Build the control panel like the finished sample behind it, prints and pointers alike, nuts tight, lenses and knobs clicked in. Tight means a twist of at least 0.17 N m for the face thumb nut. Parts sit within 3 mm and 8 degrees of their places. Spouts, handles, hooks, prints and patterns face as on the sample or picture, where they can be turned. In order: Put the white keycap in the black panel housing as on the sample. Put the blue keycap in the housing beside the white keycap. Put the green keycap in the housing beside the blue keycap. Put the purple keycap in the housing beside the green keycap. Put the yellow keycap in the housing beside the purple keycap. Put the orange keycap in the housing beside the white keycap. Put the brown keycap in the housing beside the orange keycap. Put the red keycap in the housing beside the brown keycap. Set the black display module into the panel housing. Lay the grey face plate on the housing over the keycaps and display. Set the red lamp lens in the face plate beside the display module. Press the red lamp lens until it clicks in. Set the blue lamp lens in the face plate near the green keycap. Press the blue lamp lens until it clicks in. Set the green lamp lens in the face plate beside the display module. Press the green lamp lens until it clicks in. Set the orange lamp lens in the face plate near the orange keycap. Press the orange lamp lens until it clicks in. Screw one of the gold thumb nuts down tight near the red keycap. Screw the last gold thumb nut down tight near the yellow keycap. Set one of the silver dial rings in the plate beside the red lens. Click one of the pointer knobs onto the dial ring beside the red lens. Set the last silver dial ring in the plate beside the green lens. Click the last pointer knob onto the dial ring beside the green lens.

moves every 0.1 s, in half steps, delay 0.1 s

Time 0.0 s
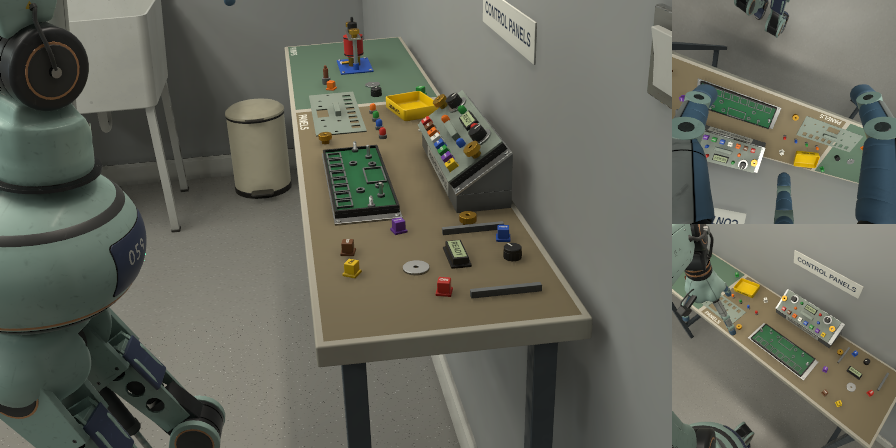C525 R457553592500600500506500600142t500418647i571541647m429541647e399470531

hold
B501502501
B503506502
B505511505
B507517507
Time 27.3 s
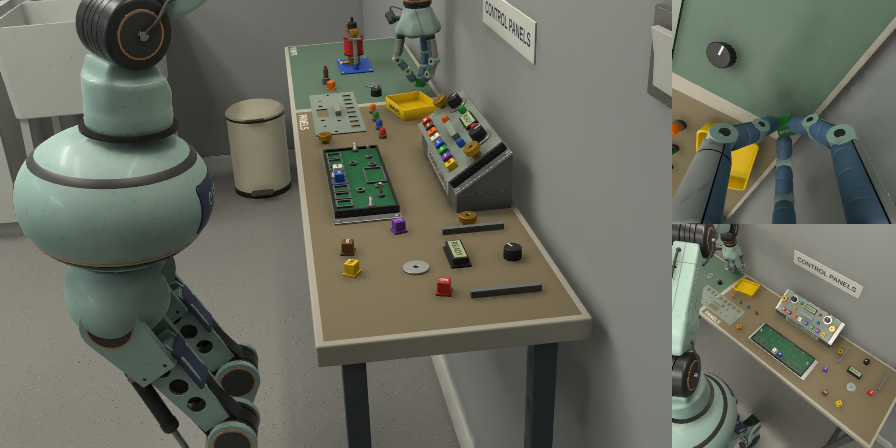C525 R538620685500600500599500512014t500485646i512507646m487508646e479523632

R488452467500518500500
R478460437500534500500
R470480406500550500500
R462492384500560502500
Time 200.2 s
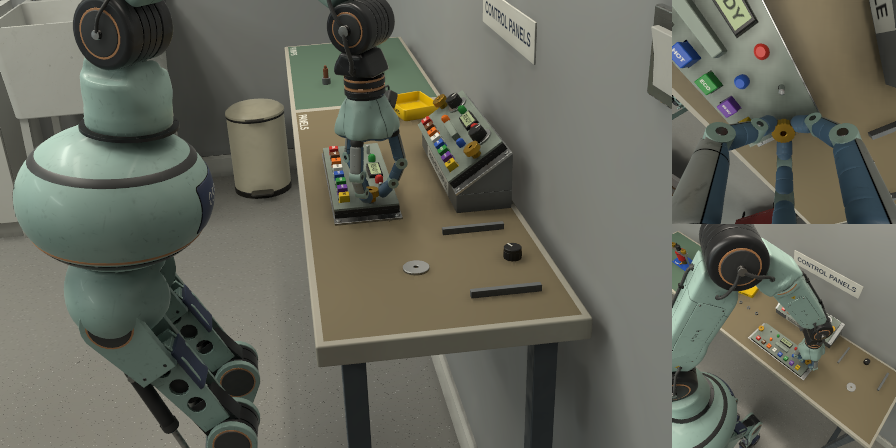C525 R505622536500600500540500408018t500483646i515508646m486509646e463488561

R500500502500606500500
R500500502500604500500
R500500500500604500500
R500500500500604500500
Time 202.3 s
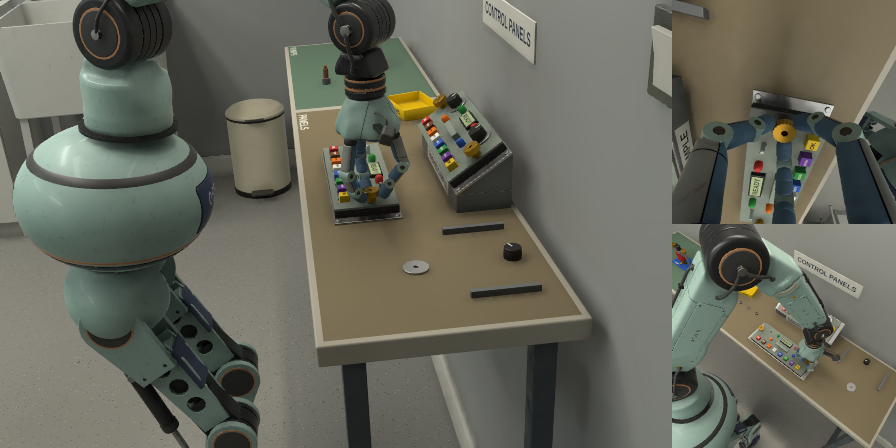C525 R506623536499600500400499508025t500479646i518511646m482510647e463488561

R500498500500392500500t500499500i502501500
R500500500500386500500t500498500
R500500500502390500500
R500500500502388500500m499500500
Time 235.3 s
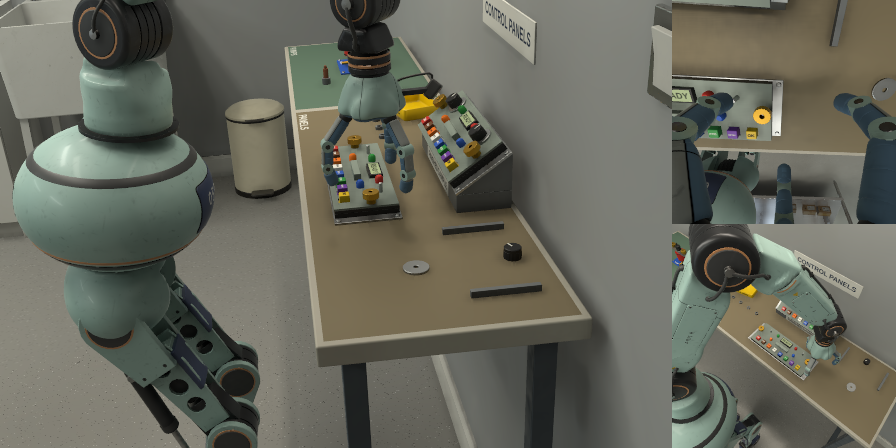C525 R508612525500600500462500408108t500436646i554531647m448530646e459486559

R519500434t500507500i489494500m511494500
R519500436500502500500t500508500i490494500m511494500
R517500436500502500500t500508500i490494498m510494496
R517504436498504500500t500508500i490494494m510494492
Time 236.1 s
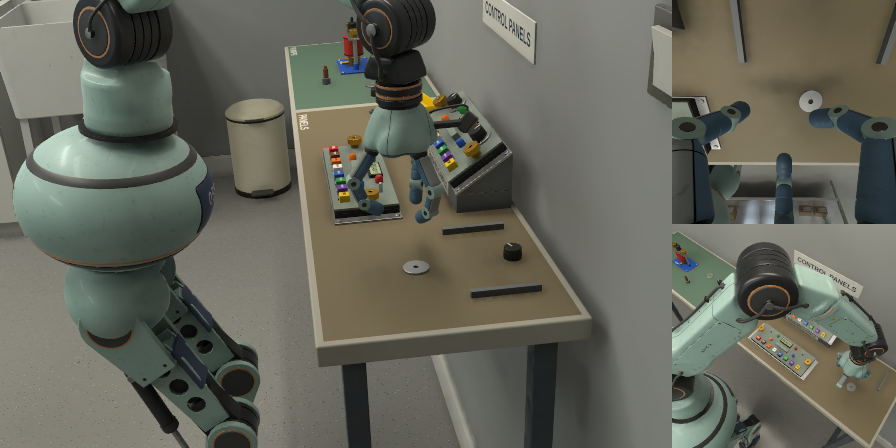C525 R516618497500600500458500409061t500456646i531518638m470517636e467499542

R513550456498502500500t500511489
R507536473498502500500t500506498i497498498m504498498
R503520486t500499501i500500499m500500499
Rt500501499
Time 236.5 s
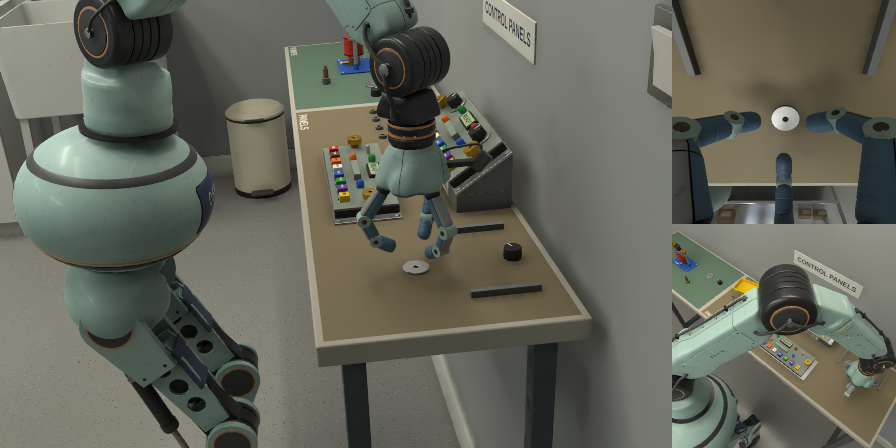C525 R518626491499600500457500410049t500465639i528516634m473516633e471507536

Rt500502498i498499499m501499500
Rt500505498i494497498m506497498
Rt500501497i501500500m500500501
R502502500t500504496i497498500m503498500
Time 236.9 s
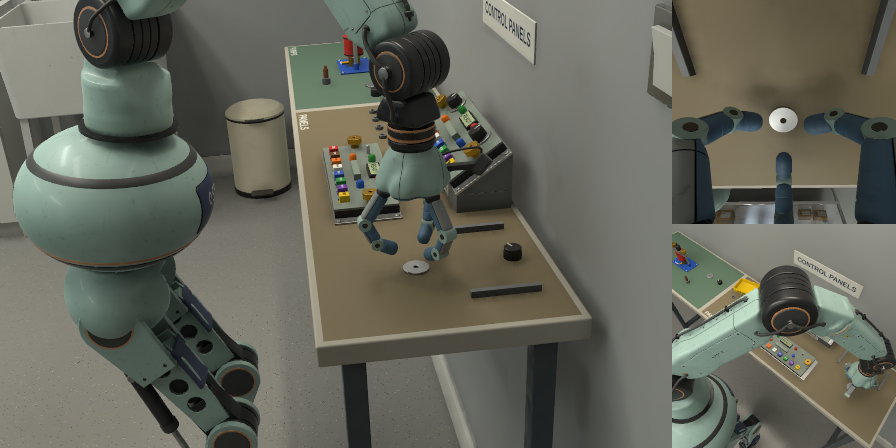C525 R518626490499600500457500410043t500469636i525514633m475514633e471507536

R502510500i496497500m504497500
R502518500i495497499m505497499
R502526500500498500500t500502500i495497500m505497500
R502530500t500506500i495498500m505498500
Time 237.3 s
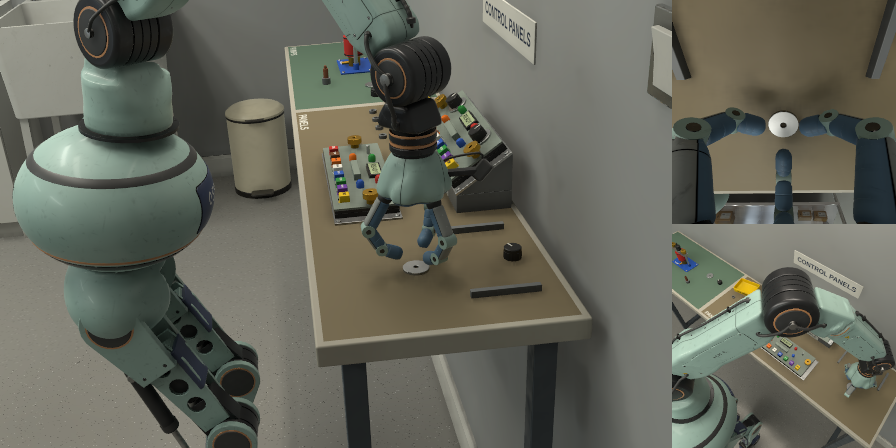C525 R519629490499600500457500410036t500471633i521512633m479512633e472509535

R502524500i496498500m505498500
R500516500t500505500i495498500m505497500
R500508500t500504500i495497500m504497500
Rt500499500i500500499m503498501
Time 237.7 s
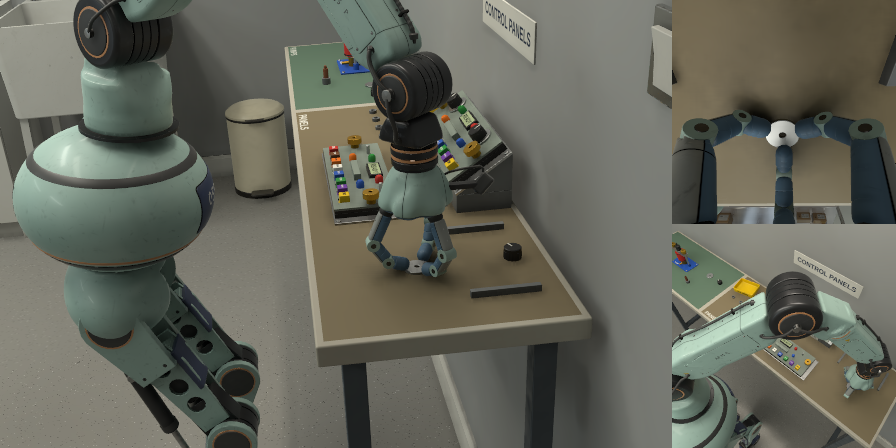C525 R519633490500600500457500410024t500477633i518510634m485509631e473511534

Ri500500499m503498501
Rm503498501
Rm502499502
Rm502499502
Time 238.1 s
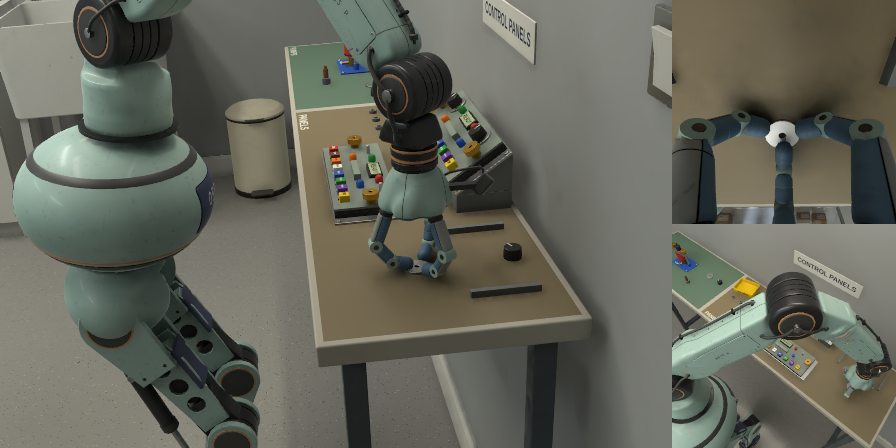C525 R519633490499600500457499410022t500476633i518511633m490506630e473511534

R500498502m502499502
R500494500m502499502
R500484500m503498502
R500478500m504498501
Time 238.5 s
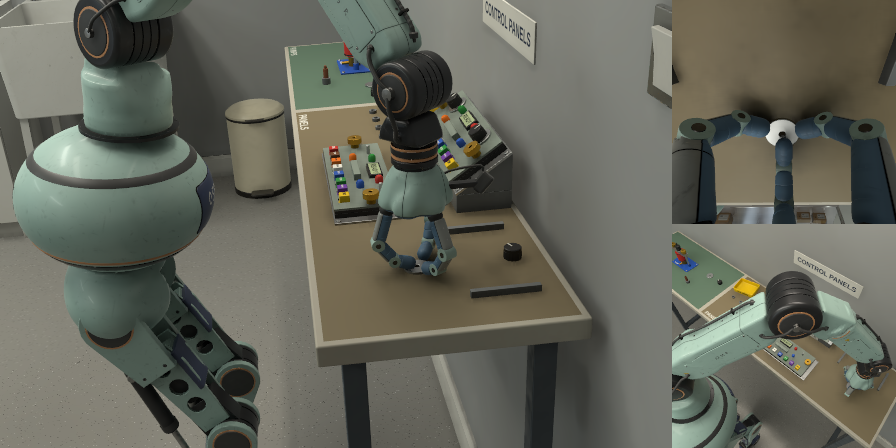C525 R519631491499600500457500410020t500476633i518511633m492505633e473510535

R498478500m504498500
R500484500t500505498i496498498m503499497
Rt500507500i496497500m502499500
R500498500t500507500i496497500m501499500
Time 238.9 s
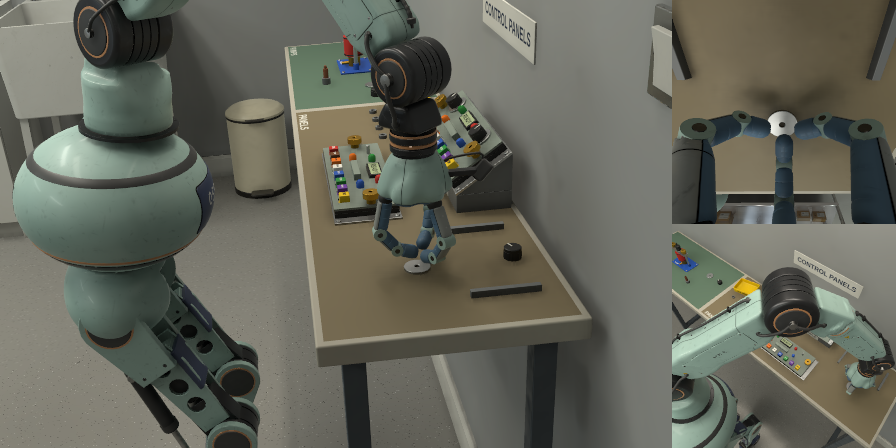C525 R519628491500600500457500410013t500480632i516509632m496503632e472508536

Rt500505501i497498501
Rt500505500i496498500
Rt500505500i496498500
Rt500505500i495498500
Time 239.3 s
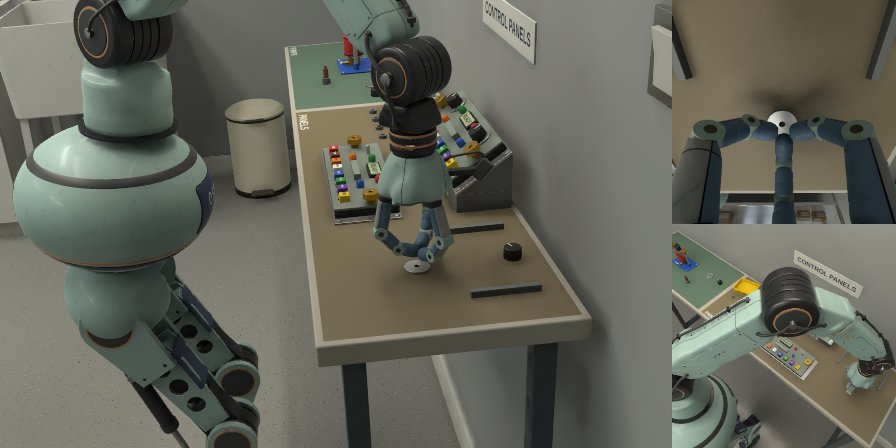C525 R519628491500600500457500410005t500486633i512507633m496502632e472508536

Rt500505500i496498500
R500498500t500493500i506503500m487508500
R502488500t500480500i517510500m477513500
R504482501t500479501i519511501m477513501
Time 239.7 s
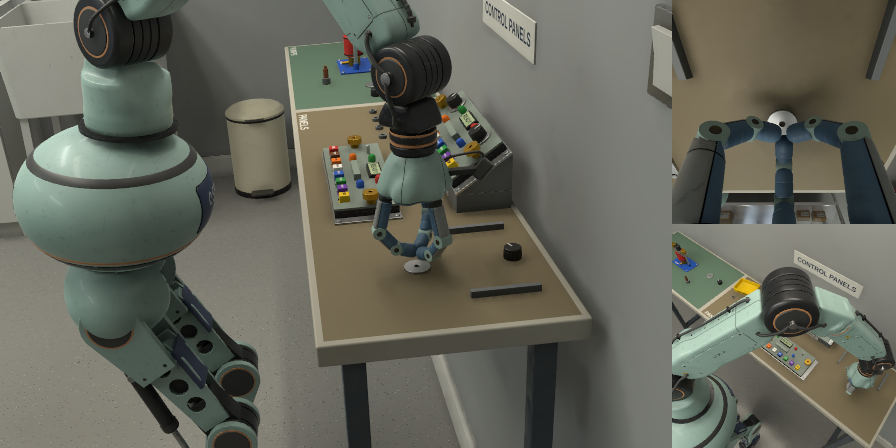C525 R519627491500600500457500410018t500481633i515509633m487508633e471507536

R506484503
R508492502m493504501
R506502501i502501500
R504510501
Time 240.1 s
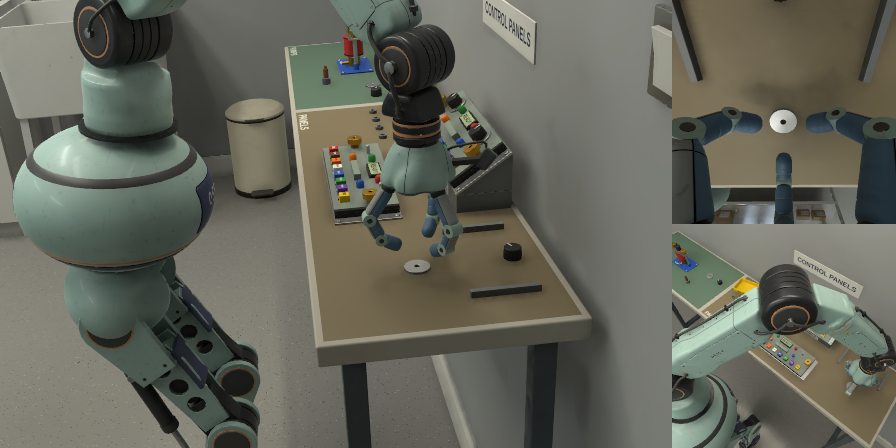C525 R520625491500600500457500410049t500467634i528517634m472516634e472507537

hold
R500504500
hold
hold
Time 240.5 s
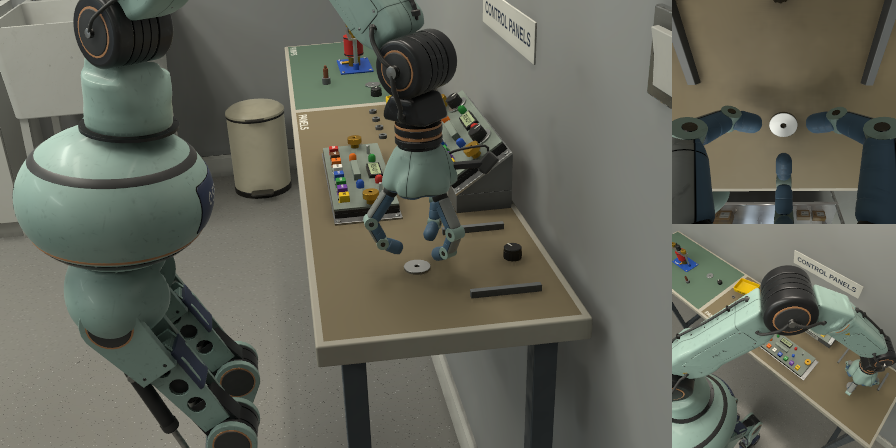C525 R520626491500600500457500410049t500467634i528517634m472516634e472508536

R498508500
R494518501500498500500
R494528501500494500500
R494530501
